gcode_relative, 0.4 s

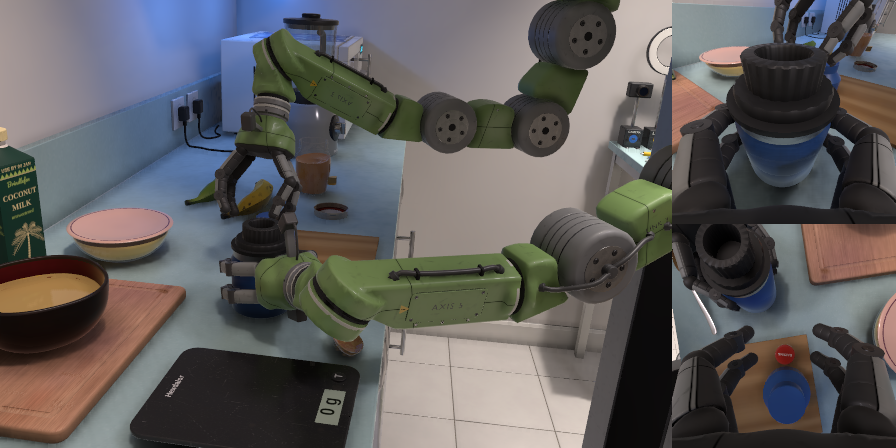R 648 -115 107, 22 40 -89, 88 -48 0, 65, tips 18 -41 146, 18 40 147, -18 40 146, -18 -41 146. L 649 1 51, 25 -93 -28, -97 -26 -1, 72, tips 19 44 146, 18 -45 147, -18 -48 147, -18 46 146. Base. Camera 745 843 437, -22 -91 -34, -97 22 4

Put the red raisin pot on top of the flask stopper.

T1 G91 G1 X-0.9 Y-1.5 Z-38.6 A0.2 B-0.4 C0.0 S48.6
T1 M100 (thumb) 0.0 6.3 0.0
T1 M100 (index) 0.0 -5.8 0.0
T1 M100 (middle) 0.0 -5.7 0.0
T1 M100 (ring) 0.0 5.9 0.0
T2 G91 G1 X0.0 Y0.0 Z0.0 A0.0 B0.0 C0.0 S57.7
